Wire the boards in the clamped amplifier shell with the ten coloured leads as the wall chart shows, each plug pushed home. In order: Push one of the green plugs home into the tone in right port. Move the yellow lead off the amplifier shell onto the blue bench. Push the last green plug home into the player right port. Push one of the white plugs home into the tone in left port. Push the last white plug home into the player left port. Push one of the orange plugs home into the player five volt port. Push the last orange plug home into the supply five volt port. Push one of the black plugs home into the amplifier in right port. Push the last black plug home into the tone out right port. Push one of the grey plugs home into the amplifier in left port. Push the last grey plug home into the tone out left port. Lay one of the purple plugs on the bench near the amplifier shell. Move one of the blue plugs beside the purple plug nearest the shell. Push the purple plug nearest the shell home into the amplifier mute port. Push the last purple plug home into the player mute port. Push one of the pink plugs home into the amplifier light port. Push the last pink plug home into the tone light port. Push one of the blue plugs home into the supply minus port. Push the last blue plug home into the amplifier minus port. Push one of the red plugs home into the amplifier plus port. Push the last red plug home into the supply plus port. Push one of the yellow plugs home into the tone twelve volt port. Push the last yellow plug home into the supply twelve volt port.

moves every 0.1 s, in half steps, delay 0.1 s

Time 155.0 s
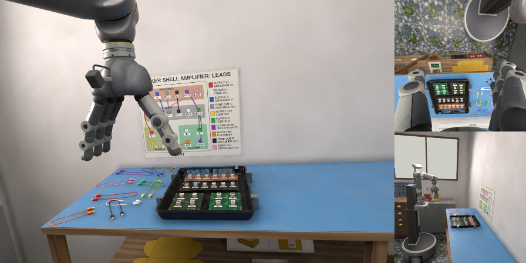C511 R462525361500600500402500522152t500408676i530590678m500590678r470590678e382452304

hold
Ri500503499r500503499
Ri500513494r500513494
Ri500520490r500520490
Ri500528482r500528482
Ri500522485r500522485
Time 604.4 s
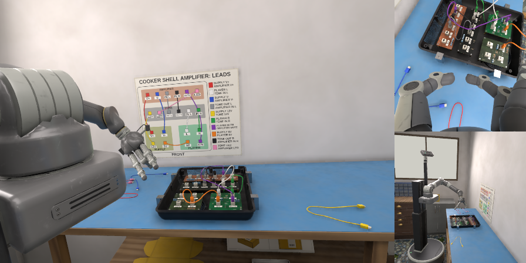C511 R442576476561579505514495401022t500476658i530625657m500522660r470624658e351480397

R400528556498476495500
R409532553498476495500
R420538546497478497500
R427544540499480497500
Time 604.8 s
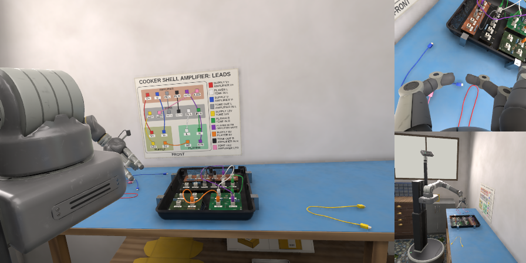C511 R422581488564576513529492405022t500476658i530625657m500522660r470624658e347490393

R434546536499482497500
R444544531500484500500
R457538525500486500500
R473530516500490500500
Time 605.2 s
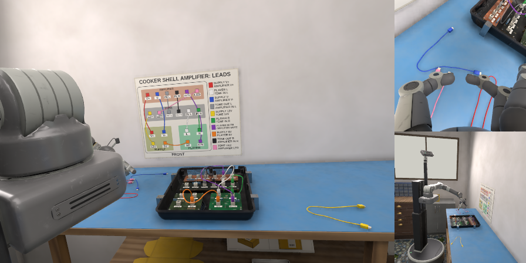C511 R406590496564575520542489410022t500476658i530625657m500522660r470624658e347500393

R481522510499494502500
R492514506
R499506502
hold
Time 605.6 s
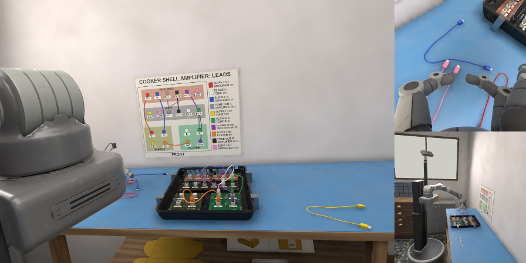C511 R400597500562575523547488413022t500476658i530625657m500522660r470624658e348504394

hold
R505502504500498500500
R509508510500496500500
R515514512500494500500
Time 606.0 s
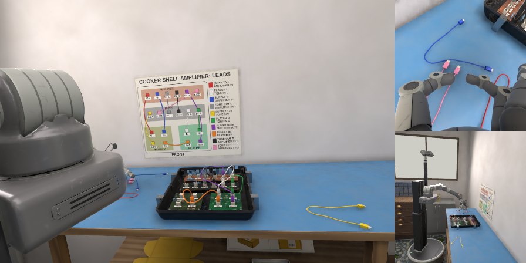C511 R401598501562575524548488413022t500476658i530625657m500522660r470624658e348504395

R517518512500494500500
R514522509
R510522508
R507520505
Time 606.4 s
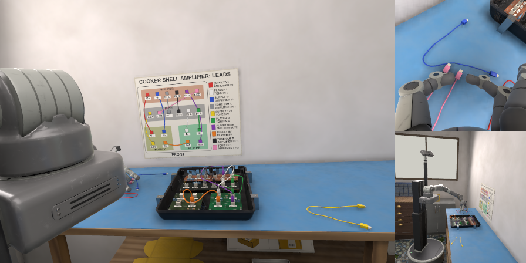C511 R404602503561575526551488415022t500476658i530625657m500522660r470624658e349506397

R504516501
R502510501
R502506501
hold
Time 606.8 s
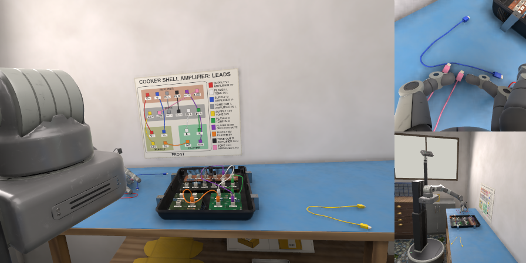C511 R404605504561575526551488415021t500477657i530625657m500522660r470624658e350509398

hold
Rt500500501r500502498
hold
hold
Rt500505500m500495500r500501499
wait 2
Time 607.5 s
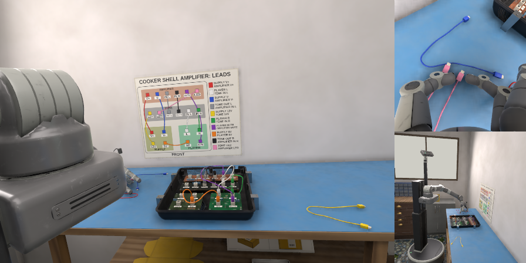C511 R404605504561575526551488415020t500478658i530625657m500521660r470624658e350509398

Rt500503500m500495500
Rt500503500m500495500
Rt500503500m500495500
Rt500499500m500499499
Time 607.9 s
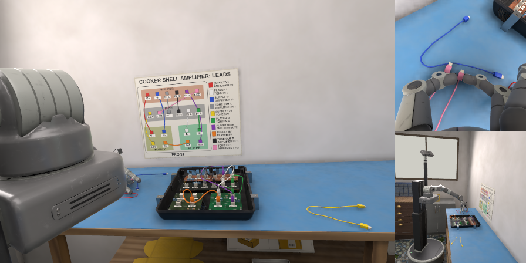C511 R404605504561575526551488415009t500482658i530625657m500514660r470624658e351509398

Rt500502498i500497503m500495497r500499501
Rt500503498i500493506m500494496r500496504
Rt500504498m500493497r500493506
R500500500i500492506r500491507
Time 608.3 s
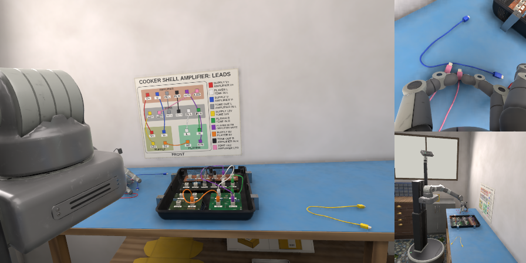C511 R404605504561575526551488415006t500483657i530621660m500512659r470623659e351509398

R500496500t500505498i500492506m500493497r500491507
R500488500i500492506m500493497r500491507
R500474500t500506497i500492505m500492496r500492506
R502468501t500505498i500492505m500493497r500492505
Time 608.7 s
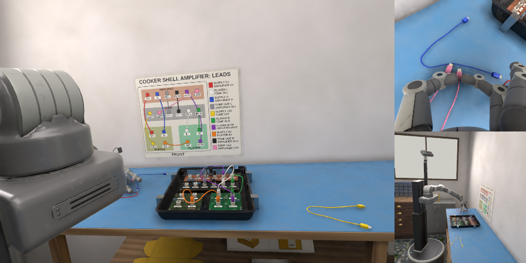C511 R404603504561575526551488415005t500483657i530612667m500511659r470614666e350508398

R500472500t500503499i500492505m500496498r500492505
R500482500i500492505m500497499
Ri500495503r500495503
Ri500498501
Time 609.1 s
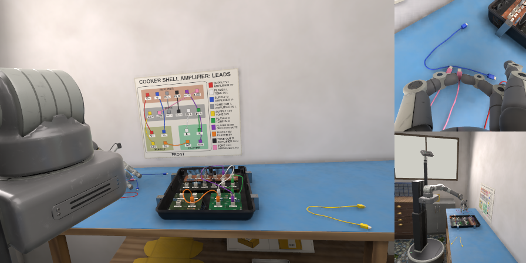C511 R404598504561575526551488415005t500483658i530602673m500512660r470606671e349504397

Rm500496498r500498501
hold
R501490503t500504498m500493497r500498501
R501476504t500505498i500498501m500492496r500497502
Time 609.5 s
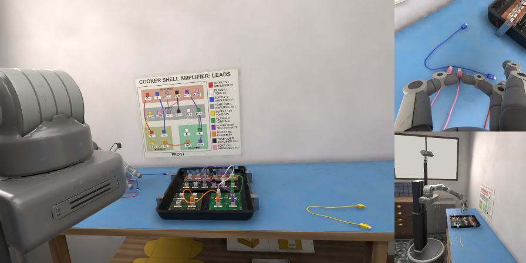C511 R404598504561575526551488415005t500484658i530601673m500512660r470603672e349504397

R500456506i500497501r500496502
R499434510i500496502r500496502
R499410515i500496502
R500386519i500496501r500497501
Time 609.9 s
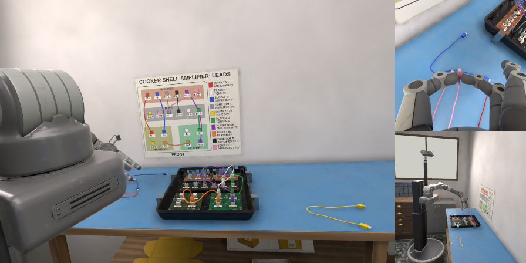C511 R404586506561575526551488415005t500484658i530598675m500511660r470599675e349499397

R499374521500500500500
R499370521t500506497m500491496r500497501
R500370517t500507496m500490494
R500368513t500508495m500488493
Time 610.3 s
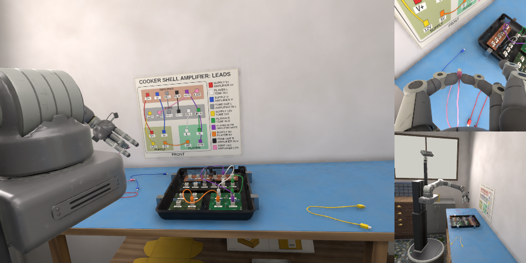C511 R404558510561575527552489415004t500484658i530594676m500511660r470596676e351484397

R503368510t500509495m500486492
R504368506t500510494m500485491r500499500
R510368501t500511493i500500501m500483489
R518368496
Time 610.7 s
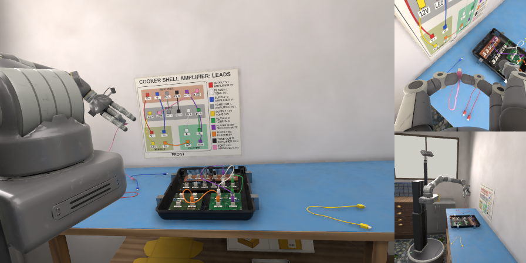C511 R404528512561575527552489415004t500484658i530594676m500511660r470595676e354469396

R527372490m500483490
R536378487
R548392483
R560410479
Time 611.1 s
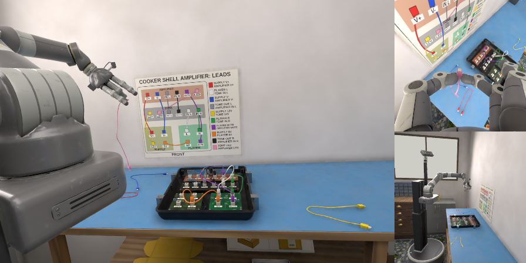C511 R411500510561575527552489415004t500484658i530595677m500511660r470594676e360455393

R573432475t500510494m500486491e525452483
R584454472t500511493m500484490e523456483
R596474468
R609488462
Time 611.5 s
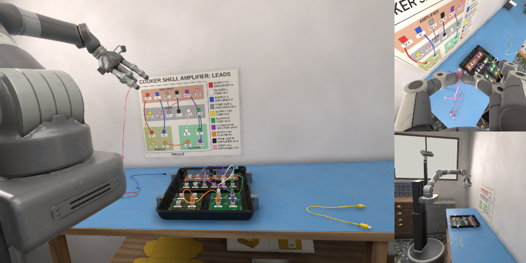C511 R428487504561575527552488415004t500484658i530595677m500511660r470594676e365444390

R619494457
R630498455e521476495
R637500453e520484505
R642500450e531478509
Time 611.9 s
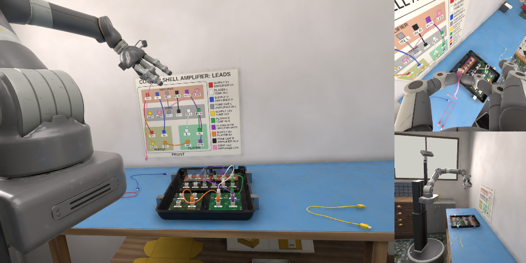C511 R456486495560575527552488415004t500484658i530595677m500511660r470594676e370437387

R645500449
R650498447
R652500447e557476526
R649500449e564480529
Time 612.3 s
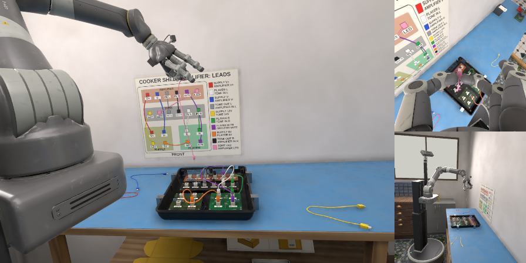C511 R489486483560575526551488415004t500484658i530595677m500511660r470594676e380430390

R649500449
R650498447
R652498447
R649498449e592490532
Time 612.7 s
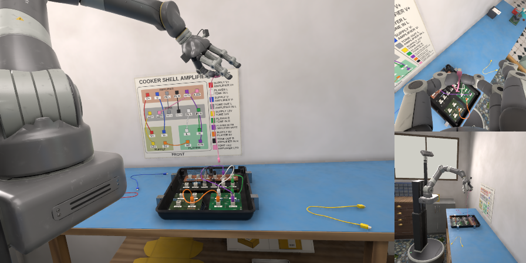C511 R522486472561575526551488415004t500484658i530595677m500511660r470594676e398424396

R647498450e583516554
R642500452e581534565
R637500455e588542563
R632500457502502501500e600530541
